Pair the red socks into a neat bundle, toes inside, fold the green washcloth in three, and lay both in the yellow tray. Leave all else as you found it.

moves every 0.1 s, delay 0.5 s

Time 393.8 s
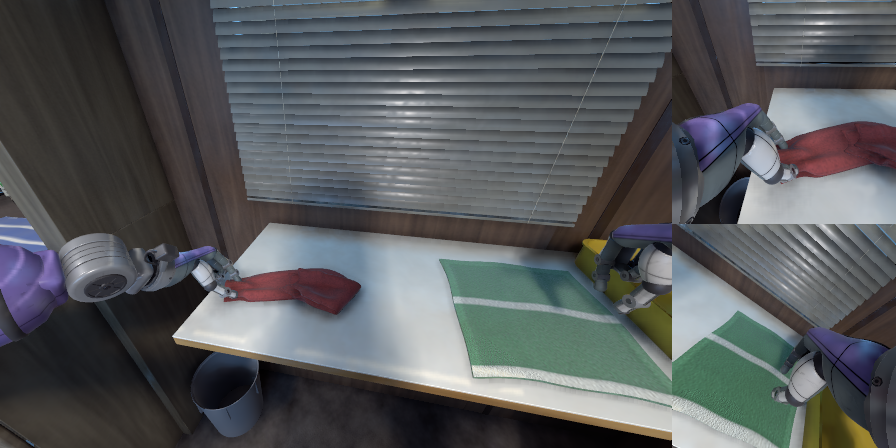C530 R594565317500600500520500598014t515526625i515567626m507544574r490540566e619526224 L444592350554584510513504401015t517475624i516434626m507457574r490460566e375542262 E512530

Lt498494500
Lt498494499
Lt498493499
Lt500487496i503516495m500500499r500500499
L501503500500501501500t501477491i505526489m500500497r500500497
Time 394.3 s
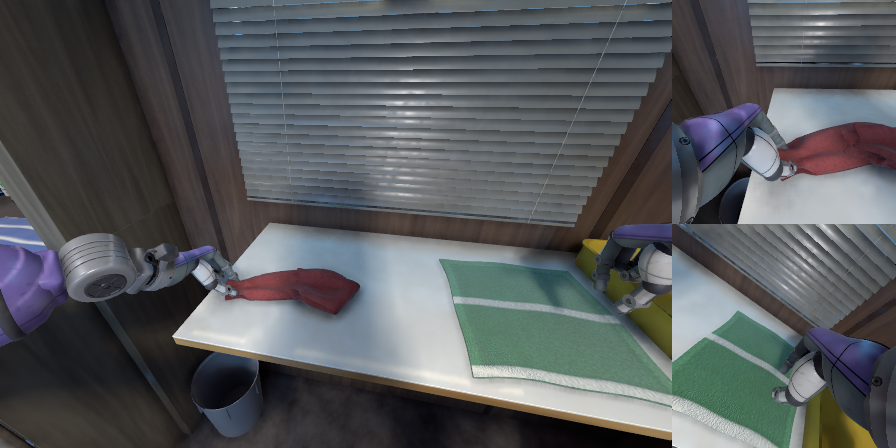C530 R594565317500600500520500598014t515526625i515567626m507544574r490540566e619526224 L444592350554584510513504401006t517471625i516443627m507457574r490460566e375542262 E512530

L504496500499501505500
L509486500498502510500t499485495i502517494m500500497r500500497
L513478500498503515500t498494498i501508497m500500497r500500497
L515473499498504517500t499497499i501504499m500500497
L517472499498505518500m500500497r500499498e515501529
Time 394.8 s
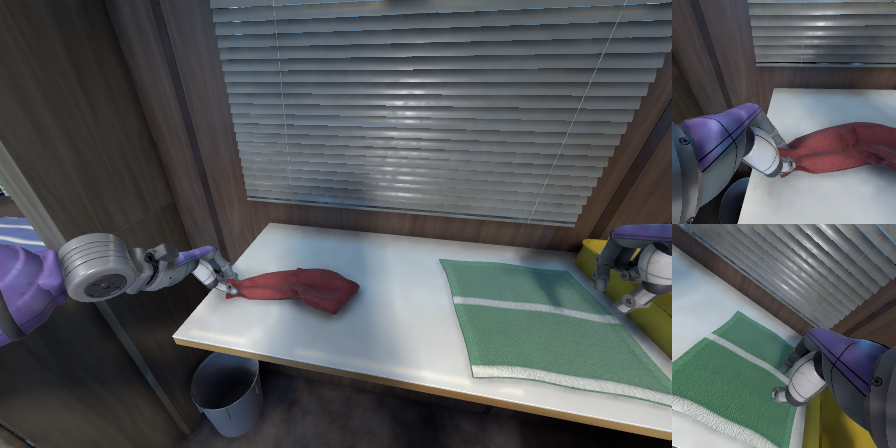C530 R594565317500600500520500598014t515526625i515567626m507544574r490540566e619526224 L444592350554584510513504401001t517466625i516444626m507457574r490460566e375542262 E512530

L519474500498505519500t500497499m499500500r500499500e520502534
L522477500498504520500i500503499m500500502r500500502e524501538
L523480499499504520500m500500503e529502539
L525482498499504520500m500500503r500501503e532500539
L527483498500504520500e537496539
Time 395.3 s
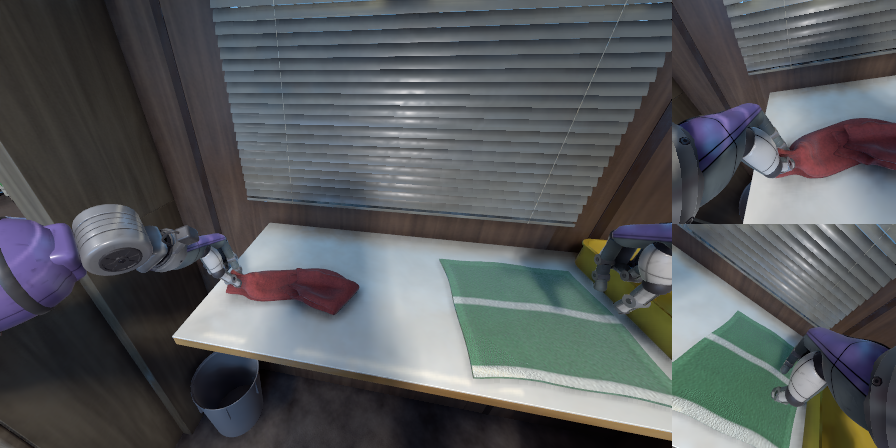C530 R594565317500600499520501598014t515526625i515567626m507544574r490540566e619526224 L448585349538592506508503400000t515466624i516447626m507456569r490460561e378544268 E512530

L529486498500504520500i501504499
L529489498501505519500t500496499
L530493498501505519500r500500499
L530496498501504519500e543486526
L531499498501504520500t500497500i500503499e544476523
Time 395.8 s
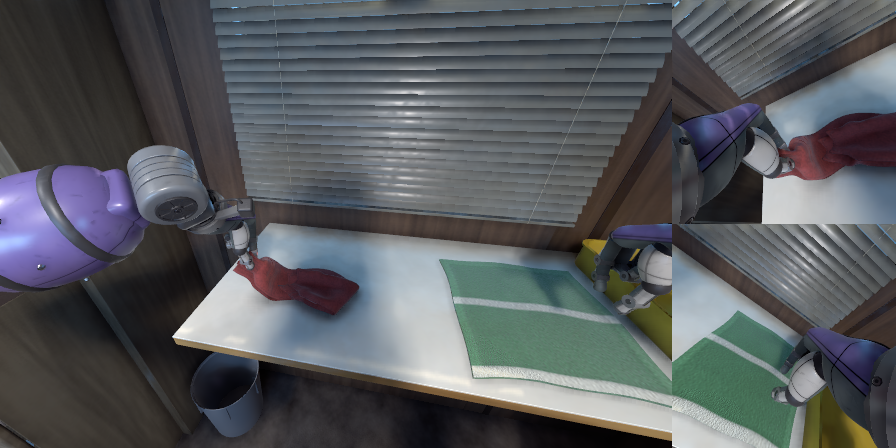C530 R594565317500600499520501598014t515526625i515567626m507544574r490540566e619526224 L458574349505600502499502400000t515466624i516447626m506457570r490459563e391545286 E512530

L531502498502505519500r500500501e541474518
L531507497502505519500e544473515
L531510497503504519500e547475512
L532512497503505519500m500500501e551476509
L533515497503505519500e554479506
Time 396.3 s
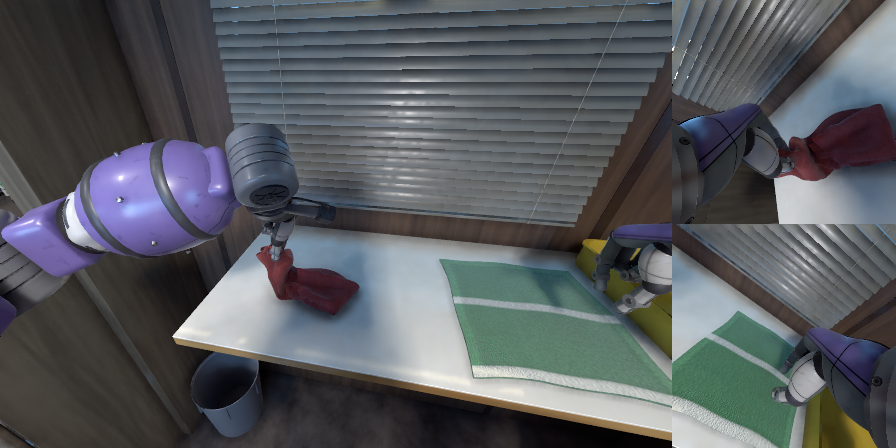C530 R594565317500600499520500598014t515526625i515567626m507544574r490540566e619526224 L472568347471596504490502400000t515466624i517447626m506457571r490460563e412540303 E512530

L531517497503505518500e555483501
L530518497503504517500e553493499
L527519498503504514500r500500501e547503497
L523518498502503511500
L513512498501502506500
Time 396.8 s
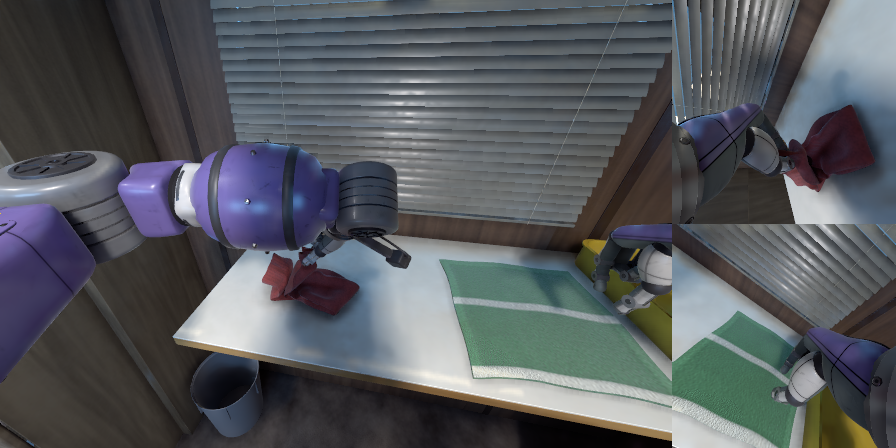C530 R594565317500600499520501598014t515526625i515567626m507544574r490540566e619526224 L487572346440579512482501402000t515465625i516448626m506457572r490460564e436527310 E512530

L505505499
hold
hold
hold
hold
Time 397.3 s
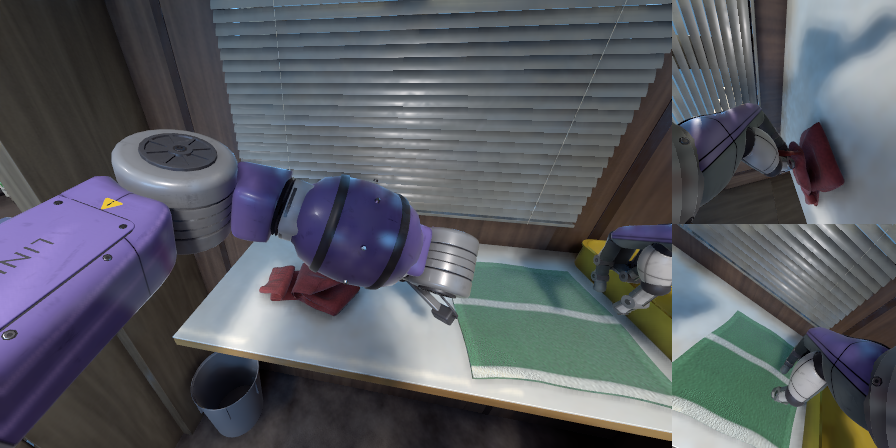C530 R594565317500600499520501598014t515526625i515567626m507544574r490540566e619526224 L500580346422559520475500403000t515465625i516448626m506457572r490460565e461525310 E512530

Rt500496500i500504500 L500499500t500499500i500501500m500500501
R500499500 Lt499504500i499493501
Lt500510500i499485500m500500502r500500501
L501499500t500512499i499482499
L506494500i499487498
L513489499
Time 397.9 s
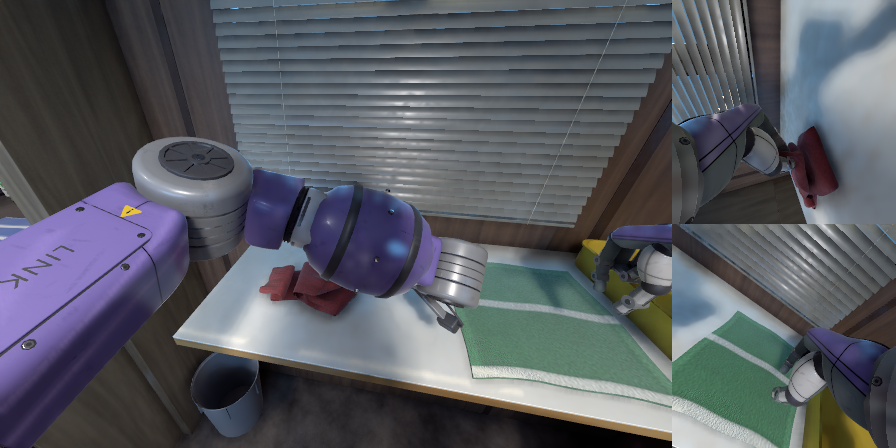C530 R594565317500600499520501598014t515526625i515567626m507544574r490540566e619526224 L502581345421558521474500403000t515465625i516448626m506457572r490460565e463526310 E512530

R498502499e500501500 L518484496500500497500e513488495
R495503498 L519482493499500493500e511481494
R490504496 L516483489497499488500e502478495
R487505496 L511486486496499485500e493480497
R486506495 L506489484496499483500e485486500
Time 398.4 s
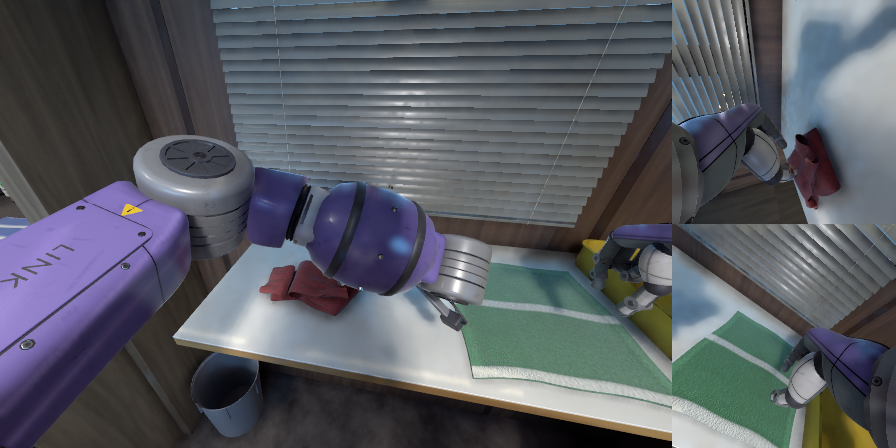C530 R594565317500600499520501598020t515523625i515571626m507544574r490540566e619526224 L503580345421558521474500403019t515477624i515430625m506457574r490460566e464525309 E512530

R486506495 L504491484496499482500e481492502
R486505495 L503492484496498482500e478496503
R485506495 L503494485496498483500e478499503
R484506495500499500500 L503496485496499482500e477501503
R484506495 L502499485496499482500
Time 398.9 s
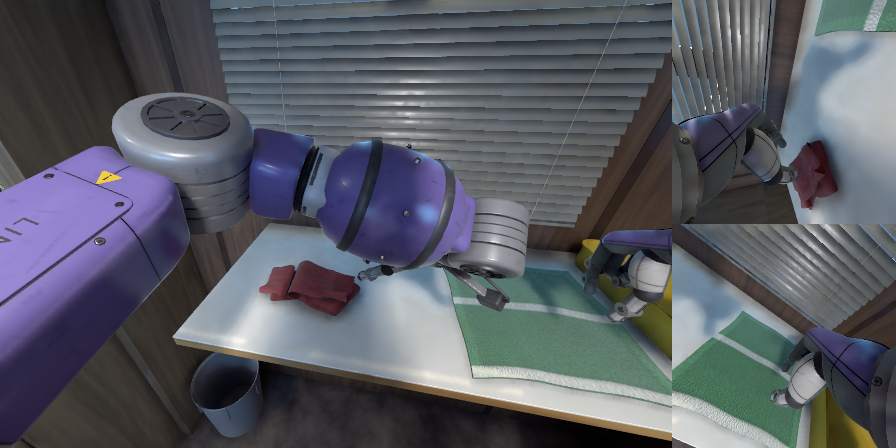C530 R590567316500600499520500598020t515523625i515571626m507544574r490540566e619526225 L511572340432571518475500403020t515478624i515429625m506457574r490460566e466516307 E512530

R483507494 L502501484495499482500
R482508494 L502504484495499483500
R481508494 L503507484496499483500
R480508493500499500500 L502510485496498483500
R479508493 L502512485496498482500
